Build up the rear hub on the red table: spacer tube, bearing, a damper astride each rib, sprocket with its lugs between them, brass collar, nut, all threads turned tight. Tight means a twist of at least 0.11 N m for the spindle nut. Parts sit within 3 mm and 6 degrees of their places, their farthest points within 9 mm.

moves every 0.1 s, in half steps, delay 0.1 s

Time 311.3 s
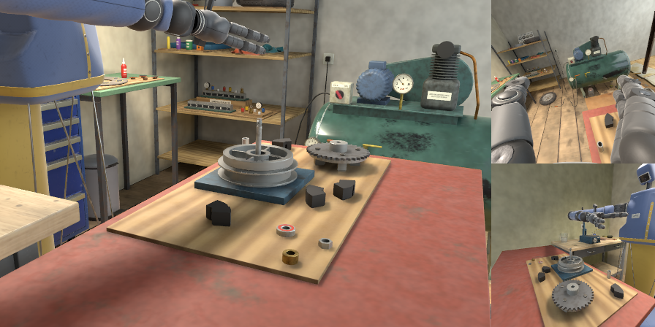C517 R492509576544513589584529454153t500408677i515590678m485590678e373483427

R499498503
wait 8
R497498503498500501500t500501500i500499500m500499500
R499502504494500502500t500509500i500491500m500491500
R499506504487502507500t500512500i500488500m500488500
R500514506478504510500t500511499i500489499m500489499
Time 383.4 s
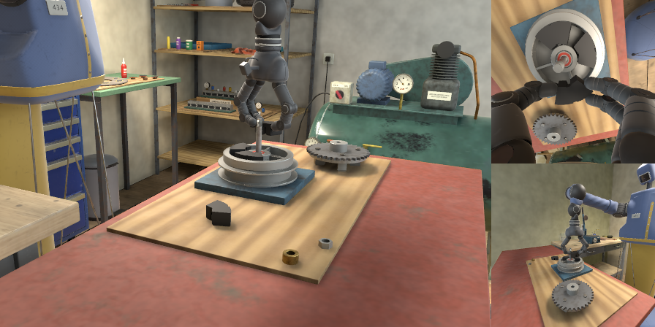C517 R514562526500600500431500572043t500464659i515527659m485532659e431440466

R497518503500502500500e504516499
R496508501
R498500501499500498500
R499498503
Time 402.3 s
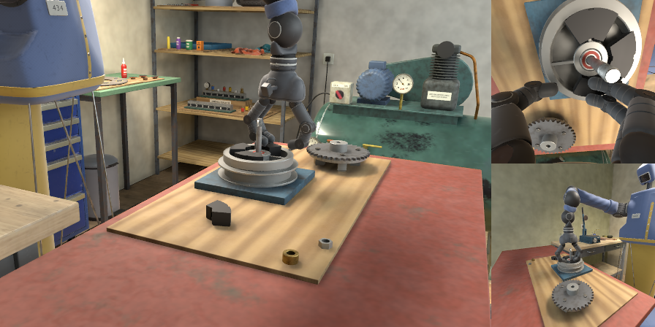C517 R523572522499600501417499556047t500464659i515533659m485533659e437442471

R498522501i500503503
Rm500504504
R498520501i500504505m500505505
Ri500504506m500505506
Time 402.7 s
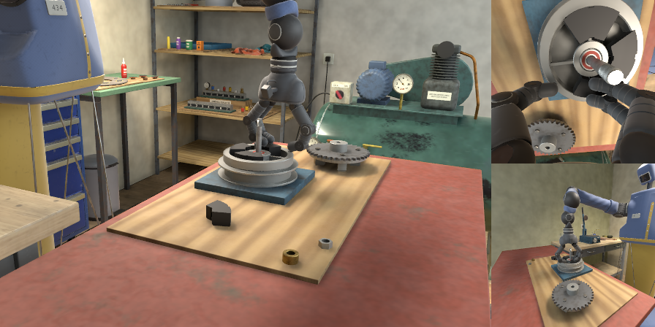C517 R523573522499600501417498556047t500464659i515534657m485533657e437443471

hold
R498518501t500499503i500508511m500509511
R496502501t500498504i500509512m500510512
R496478501497502497500
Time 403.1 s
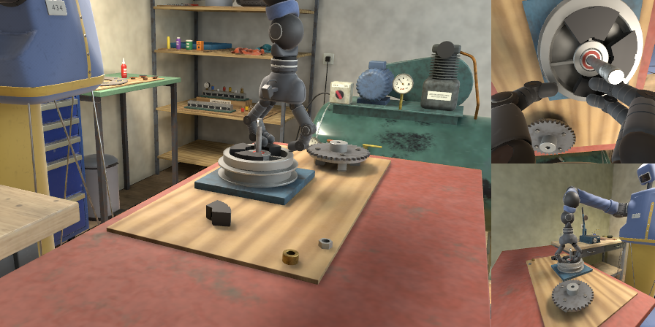C517 R523572522499600502417498556048t500463659i515534658m485534658e437443471

R494446502497510497500t500499501i500510509m500511509
R492412503497518497500m500509505
R490388497496524495500i500499498m500498498e469446490
R485394488495528491500i500495495m500494495e462450484
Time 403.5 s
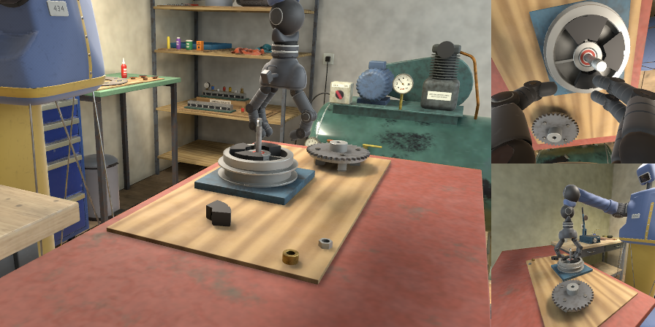C517 R523562521499600501421499561060t500462662i515544670m485544671e434437470

R478424468495530485500t500499501i500494495m500494495e447468464
R468460448493528479500i500497497m500497497
R462488435493526475500
R458502430492524473500
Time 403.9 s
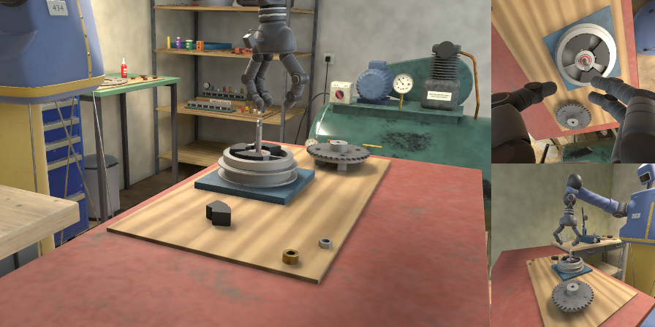C517 R519546514510599496436510576055t500461663i515538665m485538665e422429462

R454514425494524470500e410526426
R451520424494524472500
R449526416500526481500
R451532411506526494500
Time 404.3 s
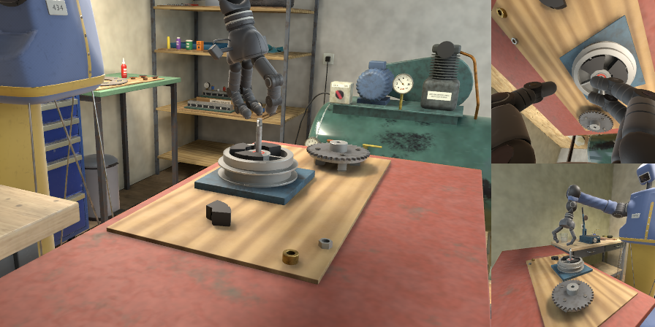C517 R510548497529595488455525586055t500461663i515537665m485538665e403433447

R453536411511524507500e436538457
R456536414515524518500e459526474
R461534421517524524500e480522486
R463536426516524526500
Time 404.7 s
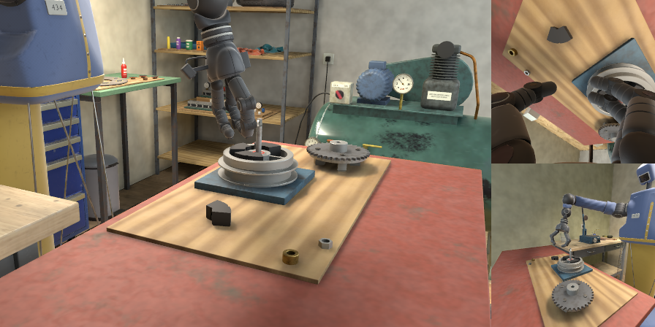C517 R500556478524596490471517594055t500461663i515537665m485538665e389441437

R464542428514524527500
R466548434511522526500
R477556455506520517500
R487558477503518509500e522530503
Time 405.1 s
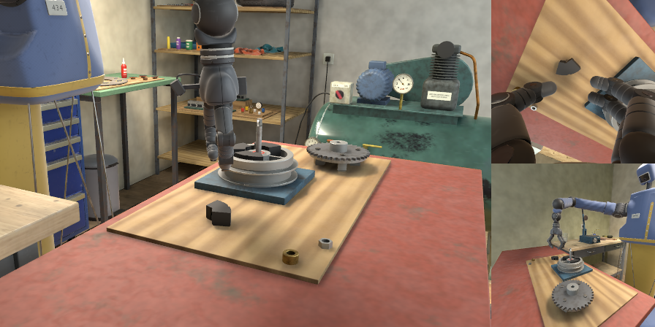C517 R492566462504600499486502599055t500461663i515537665m485538665e389446436

R493552492499512504500e520524503
R496538501498506501500
R497522503
R499510503
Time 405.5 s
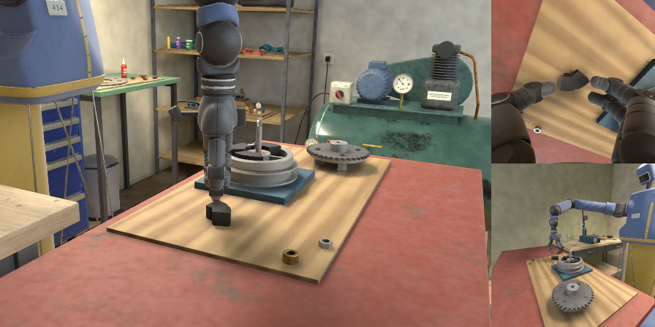C517 R491577459500600500496500600055t500461663i515537665m485538665e392451436

hold
hold
hold
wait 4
R499512504
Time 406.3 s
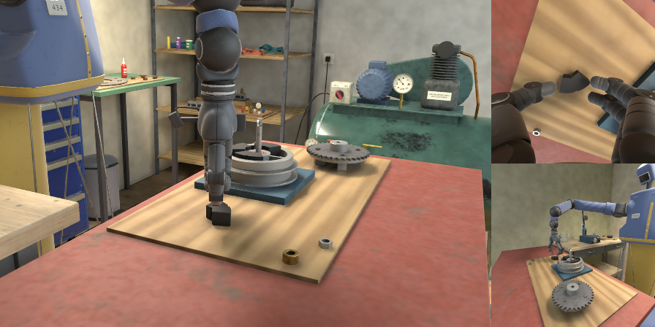C517 R491579459500600500496500600055t500461663i515537665m485538665e392452436

R499530504
R499536504
R499530503
R497518503
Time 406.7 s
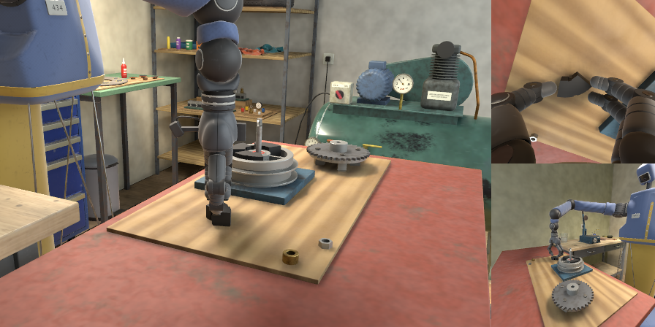C517 R491584459500600500496500600055t500461663i515537665m485538665e394455436

R497506503
hold
hold
hold
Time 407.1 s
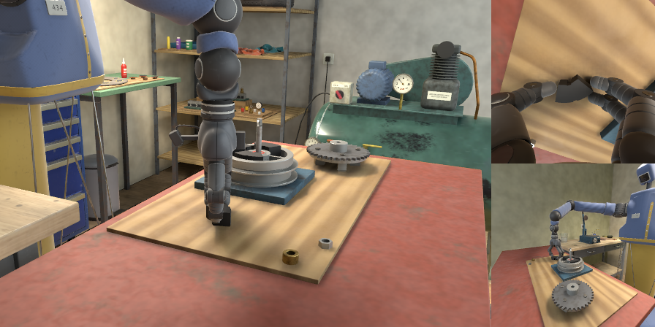C517 R491587459500600500496500600055t500461663i515537665m485538665e394456436

Rt500504495i500495495m500495495
hold
Ri500496496m500496496
Rt500499502i500497499m500501500
Rt500497505i500495500
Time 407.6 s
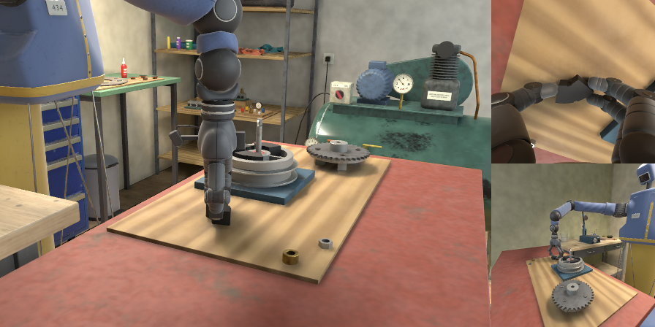C517 R491588459500600500496500600047t500464659i515533660m485534661e394456436

hold
Rt500499502i500495500
Ri500495500
Ri500498500
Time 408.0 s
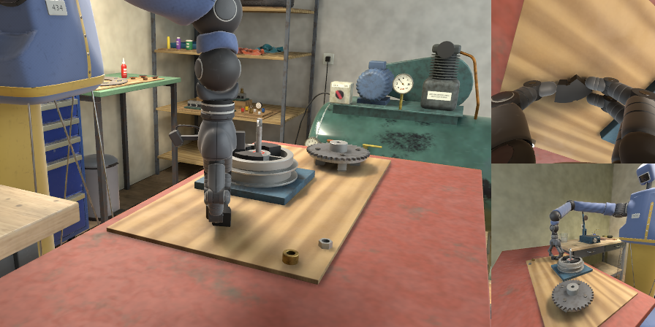C517 R491587459500600500496500600048t500461664i515528660m485535661e394456436

Rt500505495i500499499m500499499
Rt500507495i500498498m500497499
Rt500508495i500497498m500496499
Rt500505498i500495498
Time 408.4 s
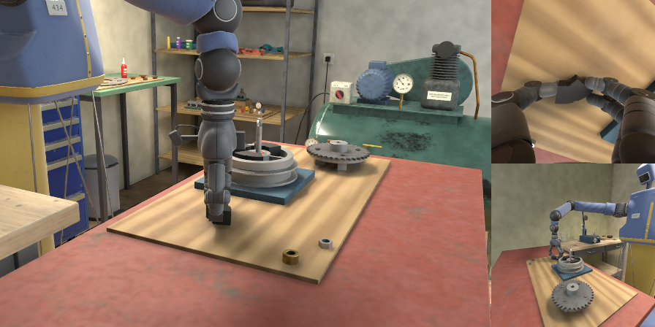C517 R491587459500600500496500600045t500464660i515528660m485534661e394456436

Rt500505498i500494498m500497498
hold
hold
R499476503500502500500
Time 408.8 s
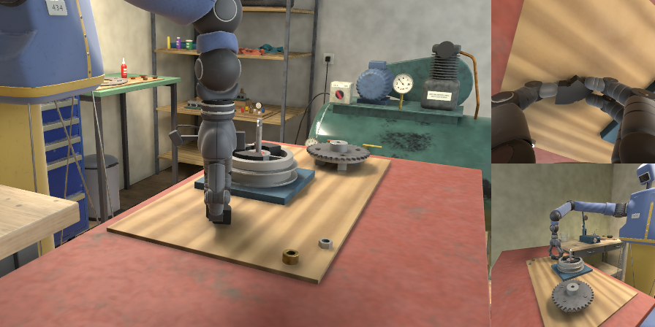C517 R491587459500600500496500600043t500464660i515528660m485532660e394456436

R499454503500506500500e494482500
R499424503500516500500e490468501
R502406506500524500500e488464502
R514408527500530500500
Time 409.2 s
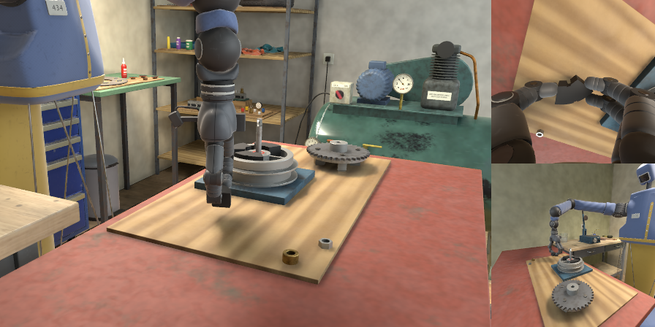C517 R491579459500600500501500600043t500464659i515528660m485532660e392452436

R526422548501534502500
R538444571501536502500
R548464587500536500500e563490533
R551478594500534500500e571494538
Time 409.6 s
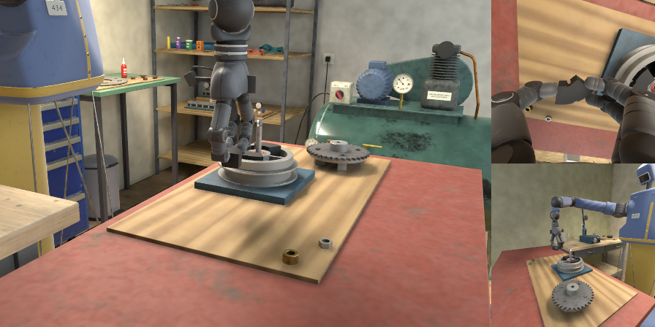C517 R497562470500600500529500596043t500464659i515528660m485532660e395446439

R552484596500532500500e575496543
R552490596500532500500t500504499i500493498m500497499e573502544
R552492596500532500500e574488552
R549494595502532499500e572478557
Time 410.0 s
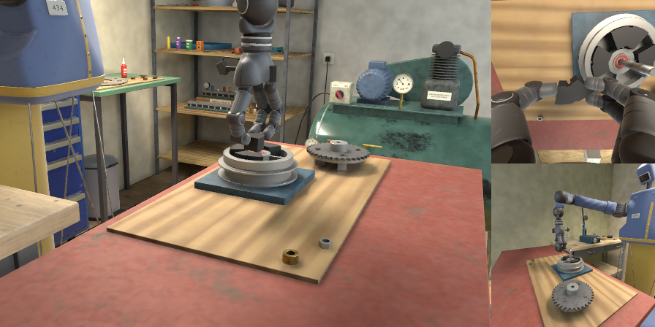C517 R509560491500600500552500586043t500464660i515527660m485532659e411444448

R550492593502530499500e569490556
R544494580500526500500e559504547
R534498564499520498500e547510536
R519504542499514498500
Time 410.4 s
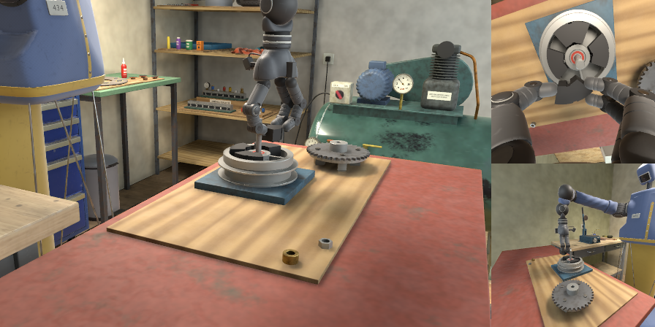C517 R519559509499600500568501573043t500464660i515527660m485532659e425441460

R511510524501510497500
R504516511502506499500
R499522504
R499518503500502500500
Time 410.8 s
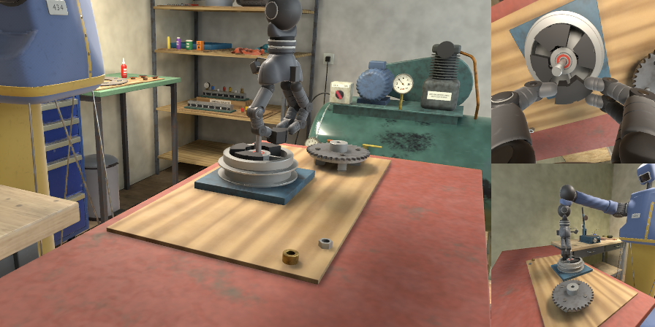C517 R521563513500600500573500568043t500464660i515527660m485532659e430443463

R499510503i500494497
R499500503499500498500
hold
hold
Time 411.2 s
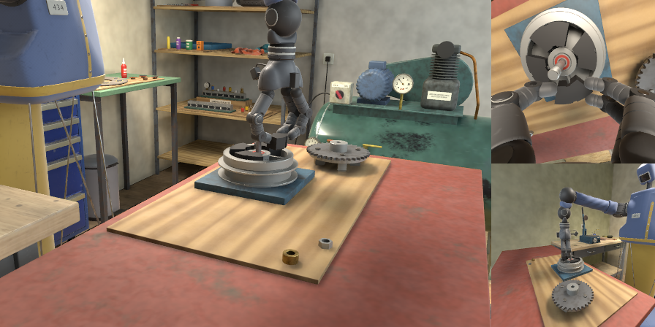C517 R521565513500600500573500568043t500464660i515527659m485532659e430445463

hold
R498508501
R496518499
R496518499
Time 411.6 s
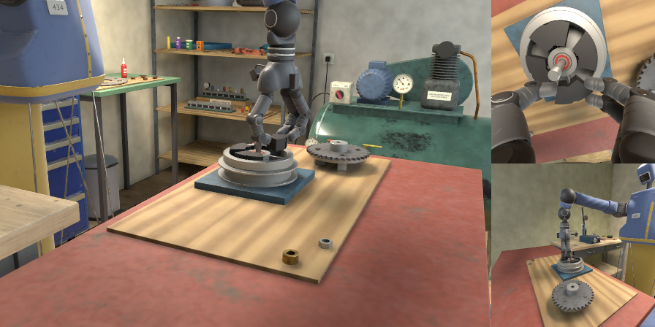C517 R521567513500600500573500568043t500464660i515527659m485532659e430446463

R498514501500498500500
R499512503
R498510505
R497506503
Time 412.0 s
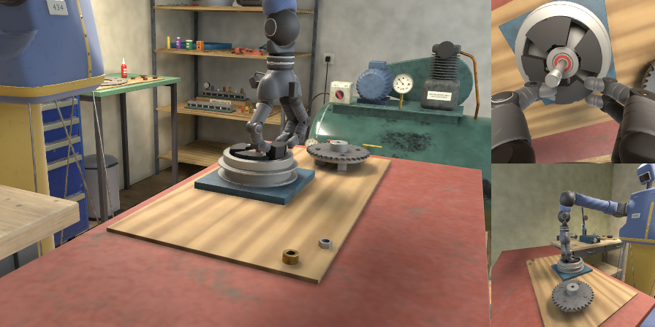C517 R521571512500600500573500569043t500464660i515527659m485532659e431448463

R499504503e506502506
hold
hold
hold
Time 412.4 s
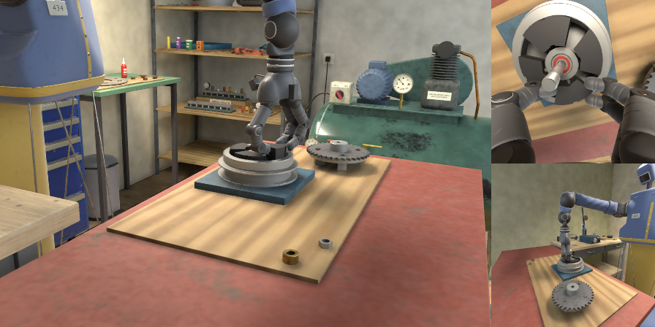C517 R521572513500600500573500569043t500464660i515527659m485532659e431448463

Rt500504499i500495498m500498499
Rt500501500i500498500m500499500
Rt500499501i500501500m500501500
Rt500498502i500502500m500502501
Rt500497506i500503500m500504504
Rt500496507i500504500m500504506
Rm500504505
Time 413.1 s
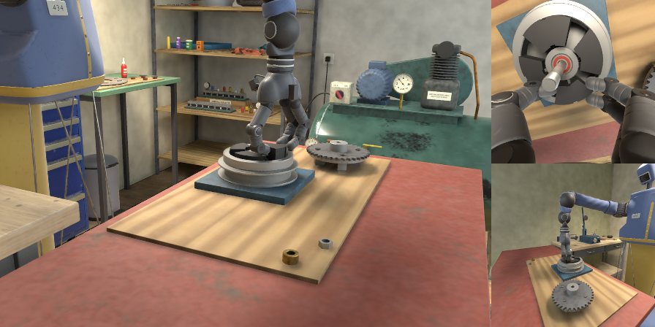C517 R521572513500600500573500569046t500463661i515529659m485534660e431448463

Rt500495505i500503500
Rt500493504i500501500
Rt500496500
Rt500495499
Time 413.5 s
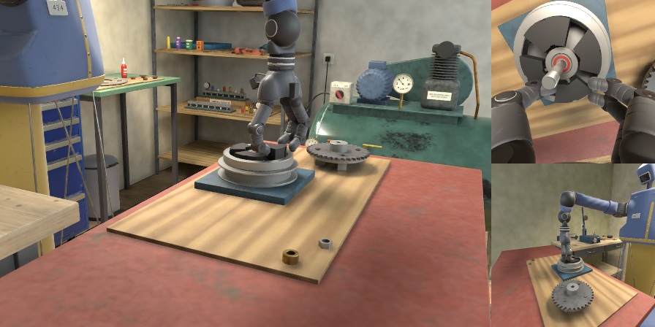C517 R521571513500600499573501569051t500462666i515532660m485538665e432448464

Rt500496498
Rt500495499
Rt500496499
Rt500496500
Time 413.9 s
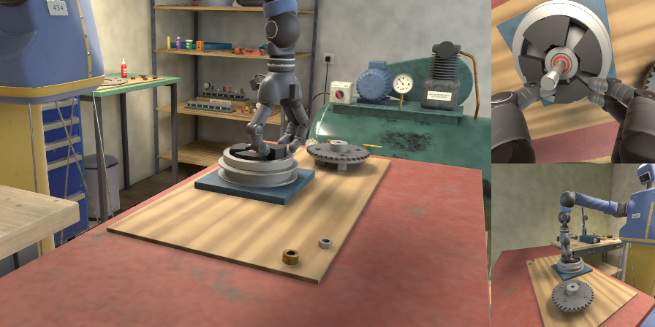C517 R521572513500600500573501569051t500461663i515532660m485538665e432448464

Rt500496500
hold
Rt500496501
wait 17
Rt500497501
hold
hold
hold
hold
hold
hold
hold
hold
hold
hold
hold
hold
Rt500498501
hold
R496496501
R496482501
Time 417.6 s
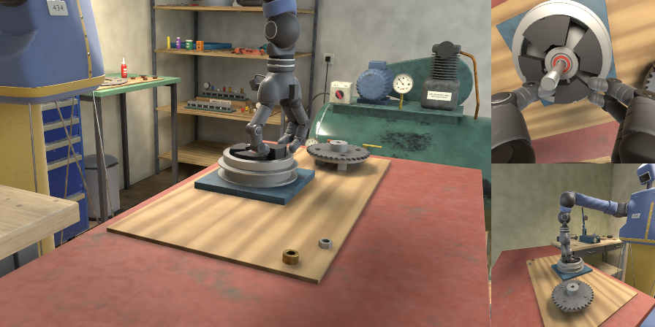C517 R521572513500600500573500569052t500460661i515532660m485538665e431448463

R497468503
R497460503t500498502i500502501
R499464504t500503500i500505506
R501476502t500503500i500505506m500501501
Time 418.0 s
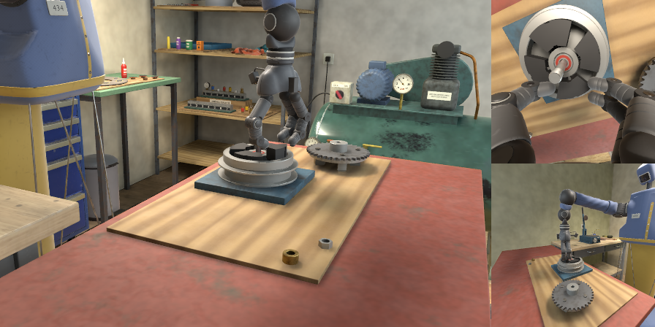C517 R521567512500600500573500569054t500458663i515533660m485538665e430446463

R501486502i500504505
hold
hold
Rt500499501
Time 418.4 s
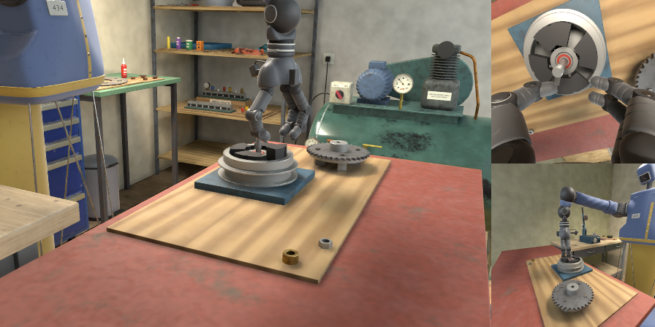C517 R521564512500600500573500569055t500461663i515538666m485539666e429444463

Rt500499502
Rt500501499i500496494m500496494
R494498494500494500500t500504497i500499500m500498500
R488498483500486500500t500509496i500494499m500494499
R483498470500478500500t500502496i500499497m500499497
R482500466500474500500t500503501i500495497m500495497
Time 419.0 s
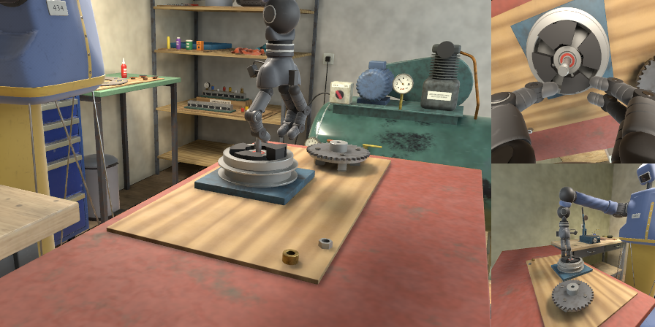C517 R520564511500600500569500572049t500465661i515536665m485536664e428444461

R484506472500478500500t500507499i500492496m500492496e485496488
R487512481498484501500t500498499i500501499m500501499e494502494
R493518492i500503499e504514499
R497526499500498500500e506520498
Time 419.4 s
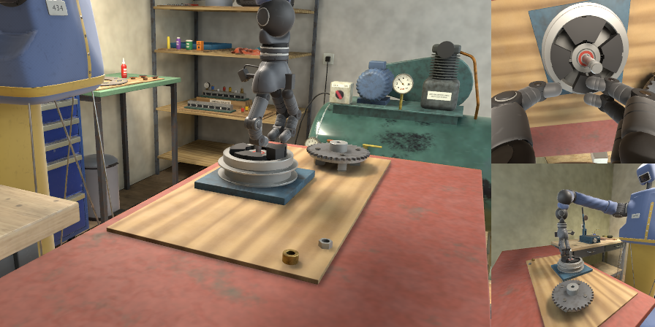C517 R517566504500600500557500582037t500470659i515529660m485529660e424443459

R499528503
R499526503
R496528501m500502501
R499524503i500502501m500502501
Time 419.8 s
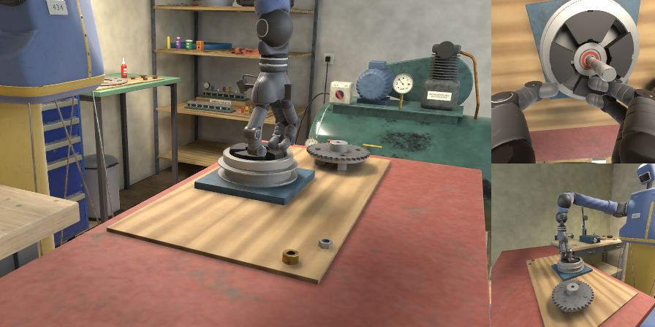C517 R517571504500600500556500583046t500465658i515533659m485533659e425446458

R496524501498500501500m500503502
R496524499i500503503
Ri500504504m500505504
Ri500505505m500505505
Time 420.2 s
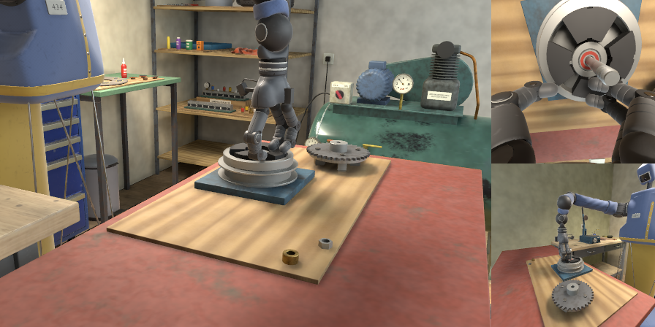C517 R517573504501600501556498583046t500464658i515532657m485532657e425448458

Ri500505506m500506506
Ri500506506
R495518498t500498502i500508509m500509509
R495502498i500509510m500510510
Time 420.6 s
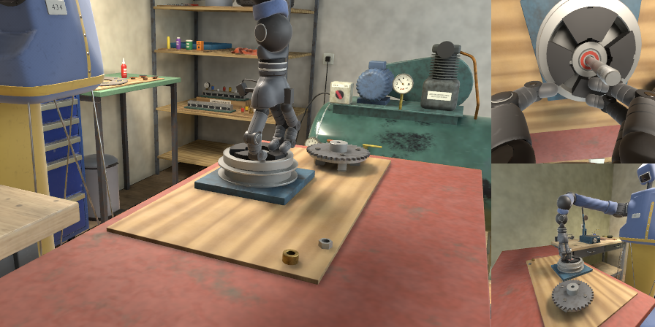C517 R517573504502600502556497583046t500464658i515532657m485532657e425448457

R496486499t500499502i500510510m500511510
R500472506m500510507
R507462514495502498500i500508504
R523458534495504487500i500500499m500500499e503480509
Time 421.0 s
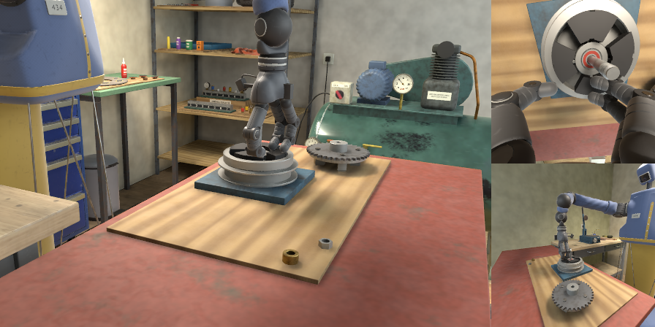C517 R517570503501600501556498583055t500463661i515540667m485540667e424447457

R536464553496504476500i500495496m500495496e503484508
R547476566494504470500i500494495m500494495
R555484572494506466500
R563490575497504467500t500499501
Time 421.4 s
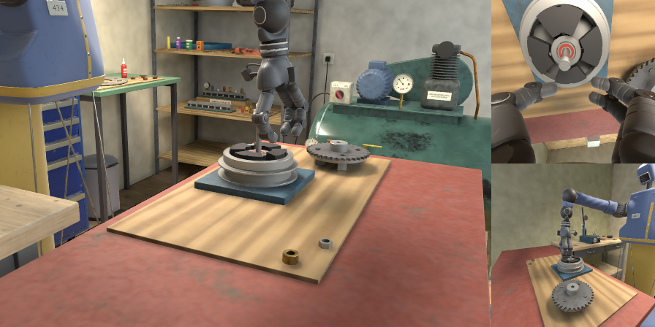C517 R525563513516599497558493581053t500463661i515538664m485538664e425443459

R567492580498504471500e539512531
R570496581498504484500e557508552
R570496583501504496500t500501499e569508569
R572500583504504511500t500501499e584512591
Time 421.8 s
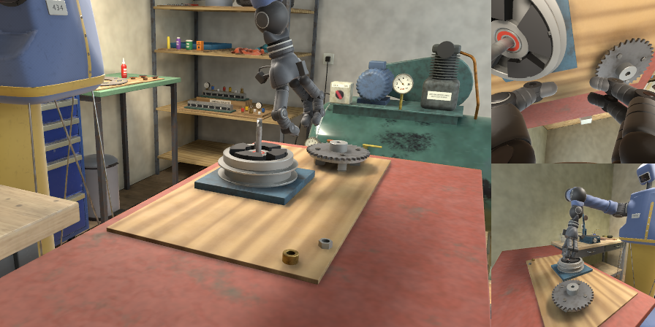C517 R539562529533594494558484580052t500462662i515536662m485537663e434444467

R572502576506506523500
R568506571506504530500
R562506565504504530500
R553504558503504526500
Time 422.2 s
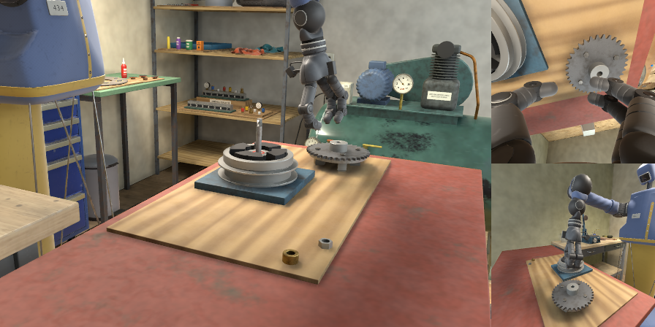C517 R553563543521598497563489577051t500463661i515536662m485537663e452447489

R541504549504504522500
R527508533503502514500
R512514517500502506500e525520553
R502520506499500503500
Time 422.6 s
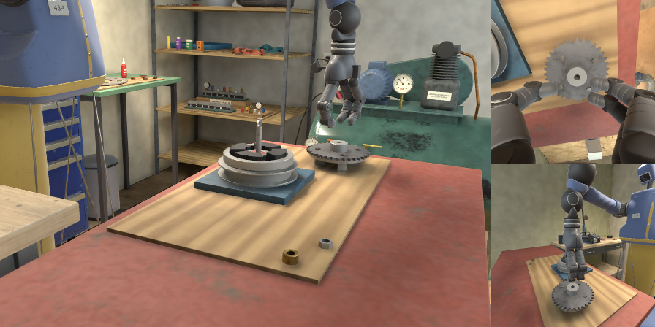C517 R563565555501600500566499575051t500463661i515536662m485537663e464452511

R499522504500500500500
R499520503
R498510501
R499502503
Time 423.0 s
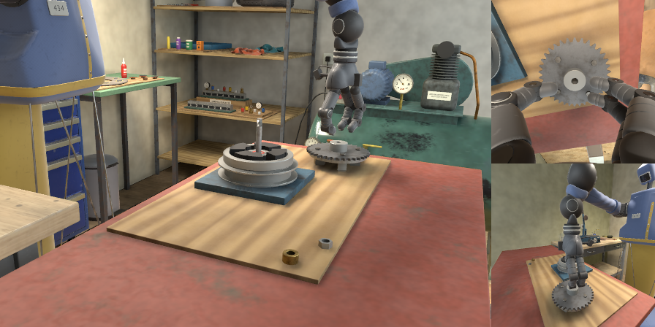C517 R564569556500600500566500575051t500463661i515536662m485537663e466454514

hold
hold
hold
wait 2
R496498501
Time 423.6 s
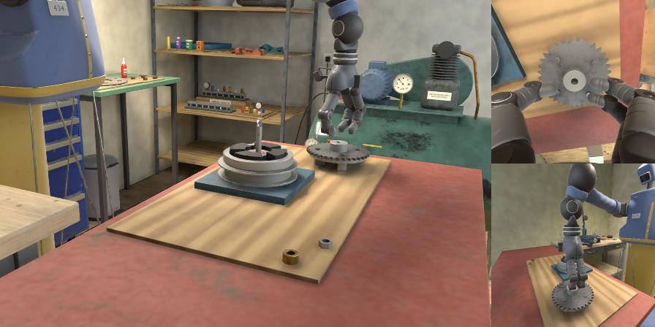C517 R564570556500600500566500575051t500463661i515536662m485537663e466455514

hold
hold
hold
R499512504500502500500
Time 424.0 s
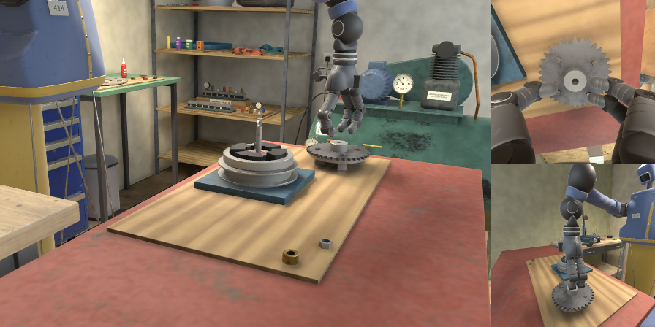C517 R564570556500600500566500575051t500463661i515536662m485537663e466455514

R499526504500504500500
R499536504
R499532503
R497528503
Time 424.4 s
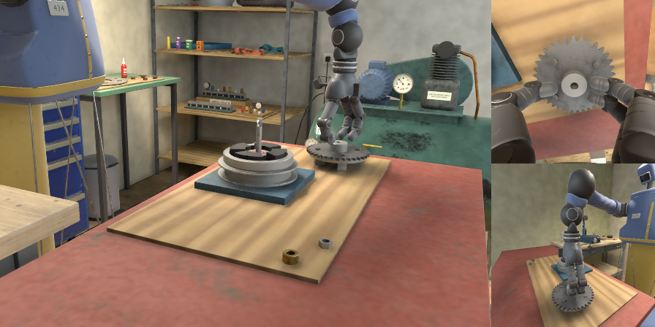C517 R564577556500600500567500574051t500463661i515536662m485537663e467458514

R497520503
R499510503
R499502503
hold
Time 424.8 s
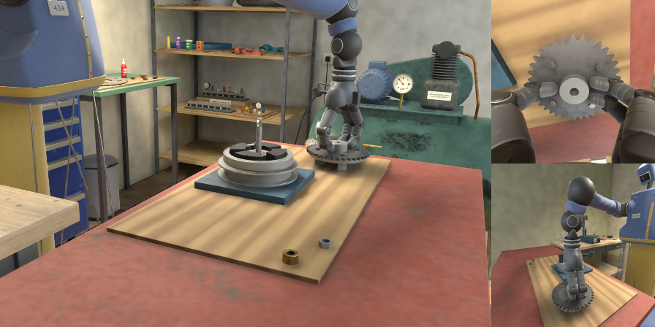C517 R564581556500600500567500574051t500463661i515536662m485537663e467462515

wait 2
Rt500505498i500495498m500495498
hold
Rt500504498m500495498
Ri500496499m500497499
